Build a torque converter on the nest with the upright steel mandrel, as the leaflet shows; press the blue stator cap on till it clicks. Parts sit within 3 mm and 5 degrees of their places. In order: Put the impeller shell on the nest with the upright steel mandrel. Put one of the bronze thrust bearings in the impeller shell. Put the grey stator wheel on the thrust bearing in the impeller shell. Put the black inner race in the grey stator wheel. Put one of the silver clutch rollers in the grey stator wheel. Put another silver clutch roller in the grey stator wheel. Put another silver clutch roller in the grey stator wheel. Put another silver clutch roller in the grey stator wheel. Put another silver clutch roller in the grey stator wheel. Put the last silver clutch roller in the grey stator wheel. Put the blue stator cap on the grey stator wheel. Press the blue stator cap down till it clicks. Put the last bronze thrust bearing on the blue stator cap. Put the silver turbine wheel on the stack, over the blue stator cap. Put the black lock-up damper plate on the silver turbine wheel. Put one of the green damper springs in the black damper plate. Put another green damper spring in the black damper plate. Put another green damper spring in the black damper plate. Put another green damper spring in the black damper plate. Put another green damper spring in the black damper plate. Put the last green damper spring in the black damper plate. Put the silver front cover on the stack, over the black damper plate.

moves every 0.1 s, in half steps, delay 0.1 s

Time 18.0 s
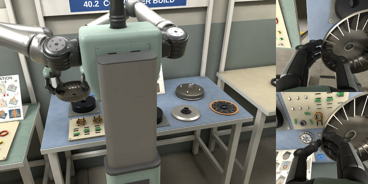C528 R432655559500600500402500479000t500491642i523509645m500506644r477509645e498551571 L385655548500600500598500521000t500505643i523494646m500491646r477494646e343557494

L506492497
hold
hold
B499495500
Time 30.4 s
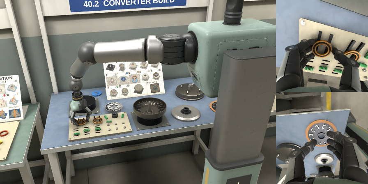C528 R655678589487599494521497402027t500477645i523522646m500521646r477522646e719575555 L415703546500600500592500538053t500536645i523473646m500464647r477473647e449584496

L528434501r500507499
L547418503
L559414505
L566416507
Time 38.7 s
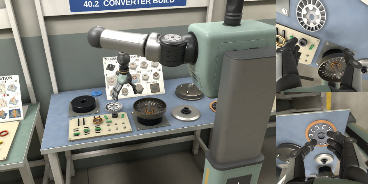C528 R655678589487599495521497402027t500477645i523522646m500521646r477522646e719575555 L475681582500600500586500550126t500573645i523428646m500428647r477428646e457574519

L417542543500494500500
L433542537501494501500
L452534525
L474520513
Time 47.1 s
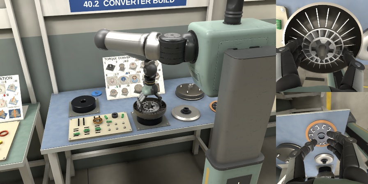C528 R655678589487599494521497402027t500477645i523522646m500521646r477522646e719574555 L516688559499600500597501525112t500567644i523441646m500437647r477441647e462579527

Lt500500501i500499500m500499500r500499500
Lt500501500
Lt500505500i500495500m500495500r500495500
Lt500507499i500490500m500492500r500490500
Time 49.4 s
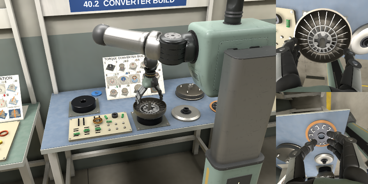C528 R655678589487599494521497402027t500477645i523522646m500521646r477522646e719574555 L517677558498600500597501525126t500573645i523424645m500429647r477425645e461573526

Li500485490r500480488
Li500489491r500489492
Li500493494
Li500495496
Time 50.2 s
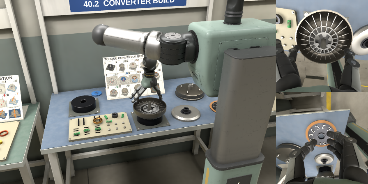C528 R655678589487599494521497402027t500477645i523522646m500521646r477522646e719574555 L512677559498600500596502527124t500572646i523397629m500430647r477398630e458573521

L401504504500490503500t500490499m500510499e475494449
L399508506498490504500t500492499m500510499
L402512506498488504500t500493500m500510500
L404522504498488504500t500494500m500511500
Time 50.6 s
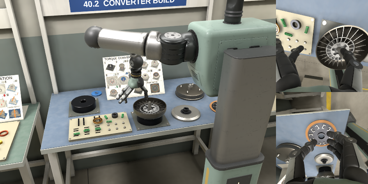C528 R655678589487599495521497402027t500477645i523522646m500521646r477522646e719574555 L494678561496600499594504534102t500562645i523397629m500442646r477398630e454572512

L404530504500488506500t500493500m500511501
L412538502500488506500t500493500m500512496
L425542504498490504500t500492500m500512491
L445536502500492503500t500492500m500511487
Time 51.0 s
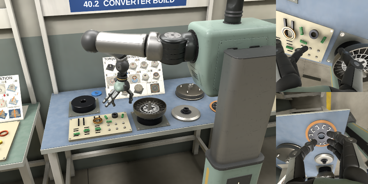C528 R655678589487599494521497402027t500477645i523522646m500521646r477522646e719574555 L471686562493600497590507543079t500554645i523397629m500458645r477398630e452576507

L463526501500494503500t500491498m500509488e501522504
L483512499t500491494m500503493
Lt500491491m500502496
Lt500491489
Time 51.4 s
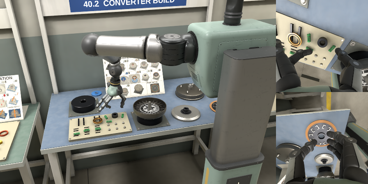C528 R655678589487599494521497402027t500477645i523522646m500521646r477522646e719575555 L464691563493600496588509546059t500545644i523397629m500468632r477398630e452579506

Lt500493490
Lt500497494
Lt500498496
Lt500498497
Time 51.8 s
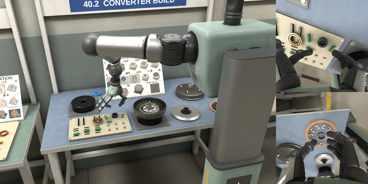C528 R655678589487599494521497402027t500477645i523522646m500521646r477522646e719575555 L464691563492600496588509546048t500535631i523397629m500469630r477398630e452579506

L501500499t500499502i500501501m500504499
Lt500495502i500505504m500510497r500502502
Lt500499500i500500501m500500501r500500499
Lt500499498i500499499
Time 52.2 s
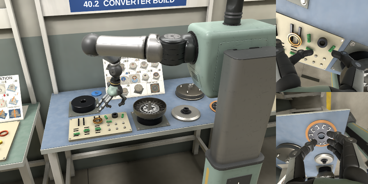C528 R655678589487599494521497402027t500477645i523522646m500521646r477522646e719575555 L464691563492600496588509546043t500533631i523398630m500472629r477398630e452579506

Lr500498498
Lm500497500r500498498
hold
hold
hold
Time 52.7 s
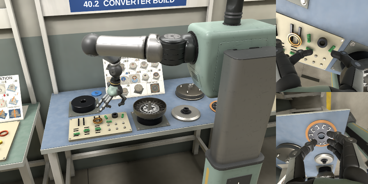C528 R655678589487599494521497402027t500477645i523522646m500521646r477522646e719575555 L464691563492600496588509546045t500532629i523398629m500469631r477401633e452579506

L497524497r500497498
L495550494
L496554493r500496496
L499542496
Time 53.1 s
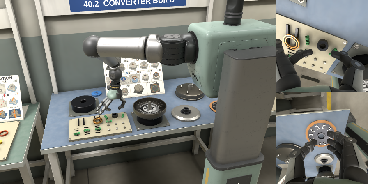C528 R655678589487599494521497402027t500477645i523522646m500521646r477522646e719575555 L463698562492600496588509546045t500532629i523398629m500469630r477400631e452582508

L500530497r500498498
L503520497
L502510496
hold
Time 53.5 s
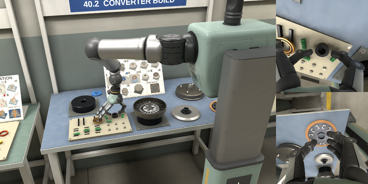C528 R655678589487599494521497402027t500477645i523522646m500521646r477522646e719575555 L463705562492600496588509546045t500532629i523398629m500469630r477398629e453585510

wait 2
Lt500495500m500503500
Lt500493500m500505500
hold
Lm500505500
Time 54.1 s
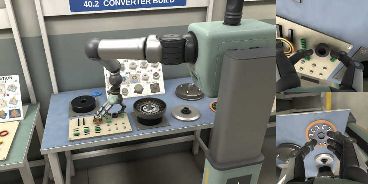C528 R655678589487599494521497402027t500477645i523522646m500521646r477522646e719575555 L463705562492600496588509546038t500528629i523398629m500472630r477397629e453585510

Lt500497500m500505500
Lt500502500m500505500
Lt500503500m500502500
Lt500499499i500501501m500505498r500502502
Lt500494497i500505504m500510495r500505505
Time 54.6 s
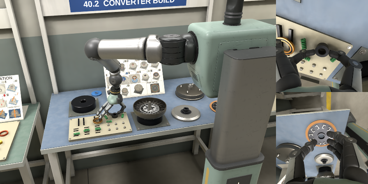C528 R655678589487599494521497402027t500477645i523522646m500521646r477522646e719575555 L463705562492600496588509546033t500527629i523398629m500476631r477397629e453585510

Lt500490496i500506505m500515493r500506505
L501494499t500491496i500506505m500514493r500506505
L501490499t500490496i500506505m500516493r500506505
L500480500t500489496i500507505r500506505
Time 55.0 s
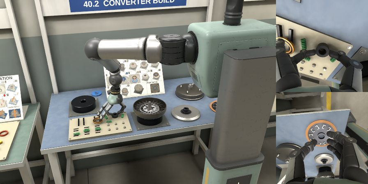C528 R655678589487599494521497402027t500477645i523522646m500521646r477522646e719575555 L463704562492600496588509546032t500527629i523403634m500477630r477403634e453585510

L499468499i500507505r500507505
L500448497t500489495i500507504
L501422499501500499500i500507504m500516492
L507404499i500507504r500503502
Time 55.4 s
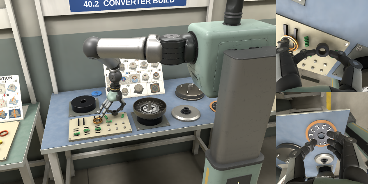C528 R655678589487599494521497402027t500477645i523522646m500521646r477522646e719575555 L463696562492600496588508546031t500526629i523412640m500477631r477411640e451580505

L519398497i500507504r500503502
L543414496500500497500i500507503
L572444496e504476513
L594468496500500497500e511482533
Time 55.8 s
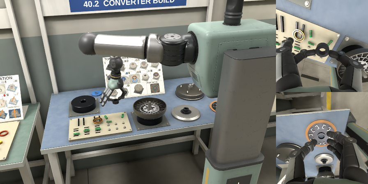C528 R655678589487599494521497402027t500477645i523522646m500521646r477522646e719575555 L468678562494600498589507546031t500526629i523419644m500477631r477413642e450576501

L604486495
L607496492500500497500
L604498492
L604498492501500499500
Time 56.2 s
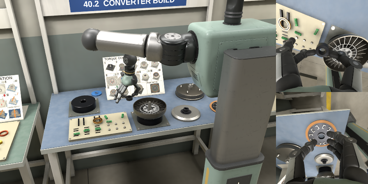C528 R655678589487599494521497402027t500477645i523522646m500521646r477522646e719575555 L489674561495600498589506546031t500526629i523422645m500477631r477414642e453574509

L601500492501500499500
L591498495502500496500e537490564
L574498495e536476557
L547496495e523482536
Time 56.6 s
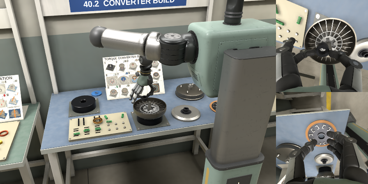C528 R655678589487599494521497402027t500477645i523522646m500521646r477522646e719575555 L511674559496600498589504546031t500526629i523422645m500477631r477414642e459573523

hold
L502500496
L497500497
hold
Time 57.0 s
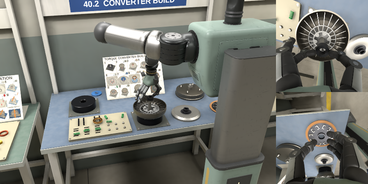C528 R655678589487599494521497402027t500477645i523522646m500521646r477522646e719575555 L517674559497600498589504546031t500526629i523422645m500477631r477414642e462571528

hold
Li500494498r500497498
Li500490495r500495497
Li500491495
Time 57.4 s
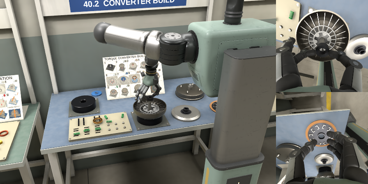C528 R655678589487599494521497402027t500477645i523522646m500521646r477522646e719575555 L517674559497600498589504546031t500526629i523420644m500477631r477414642e462571527

Li500491494r500496497
Li500491494r500497497
Li500491494r500497497
Li500491494r500496497
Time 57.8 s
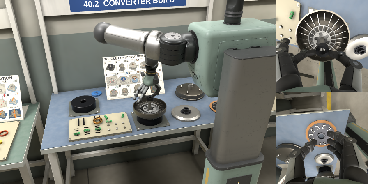C528 R655678589487599494521497402027t500477645i523522646m500521646r477522646e719575555 L517674559497600498589503546031t500526629i523409638m500477631r477410639e462571527

Li500492494r500496497
hold
hold
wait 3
L497498497
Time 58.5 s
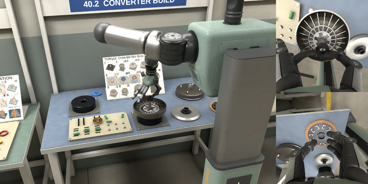C528 R655678589487599494521497402027t500477645i523522646m500521646r477522646e719575555 L517674559497600498589503546031t500526629i523400631m500477631r477410639e462571527

hold
hold
hold
L496516498
L493532498
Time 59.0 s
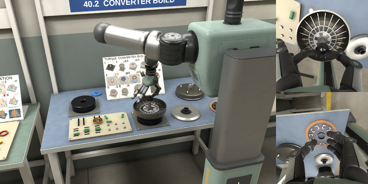C528 R655678589487599494521497402027t500477645i523522646m500521646r477522646e719575555 L517674559497600498589503546031t500526629i523400631m500477631r477410639e462571527

L494542497
L497542497
L499542496
L499540496501500501500
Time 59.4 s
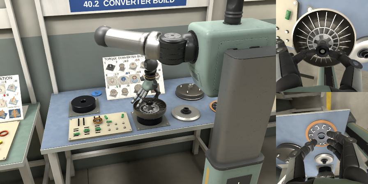C528 R655678589487599494521497402027t500477645i523522646m500521646r477522646e719575555 L516682559497600498589503546031t500526629i523400631m500477631r477410639e462576528

L499528499498500507500
L500520500495500510500
L500518500495500510500i500497497r500496497
L499516499495500510500
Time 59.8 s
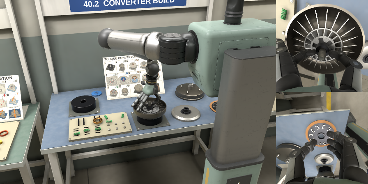C528 R655678589487599495521497402027t500477645i523522646m500521646r477522646e719574555 L516689559492600496588509546031t500526629i523400631m500477631r477408638e466580533

Lr500496497
hold
Lr500497497
Lm500517491r500497497
